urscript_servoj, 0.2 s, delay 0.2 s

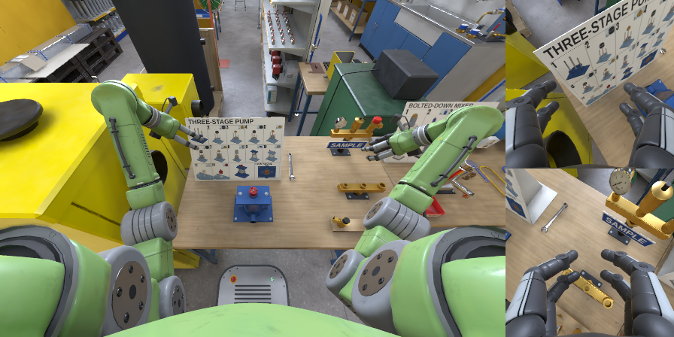R joints 44 11 70 42 92 -148 86, 534 -455 231, 41 29 -86, 58 -81 0, 33, tips 18 -25 147, 18 25 147, -18 24 147, -18 -24 146. L joints 18 -7 86 53 83 -145 110, 566 247 270, 41 -29 -87, -57 -82 1, 99, tips 18 58 146, 18 -58 147, -18 -58 147, -18 57 147. Torso joints 745. Base. Head 0 55. Camera 106 0 721, 57 0 -82, 0 -100 0
servoj([0.7596, 0.1948, 1.2151, 0.7325, 1.6135, -2.5806, 1.5074]) # right
rq_move(188) # right
set_thumb([0.018, -0.025, 0.147]) # right
set_index([0.018, 0.025, 0.147]) # right
set_middle([-0.018, 0.024, 0.147]) # right
set_ring([-0.018, -0.024, 0.146]) # right
servoj([0.3101, -0.1224, 1.5088, 0.9280, 1.4535, -2.5338, 1.9146]) # left
rq_move(54) # left
set_thumb([0.018, 0.058, 0.146]) # left
set_index([0.018, -0.058, 0.147]) # left
set_middle([-0.018, -0.058, 0.147]) # left
set_ring([-0.018, 0.057, 0.147]) # left
set_torso([0.745])
set_base([0.000, 0.000, 0.0000])
set_head([0.0005, 0.9587])

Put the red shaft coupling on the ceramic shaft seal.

rq_move(187) # right
set_middle([-0.018, 0.023, 0.146]) # right
servoj([0.3236, -0.0978, 1.4982, 0.9084, 1.4585, -2.5328, 1.8976]) # left
rq_move(53) # left
set_ring([-0.018, 0.058, 0.147]) # left
set_base([0.000, 0.000, 0.0001])
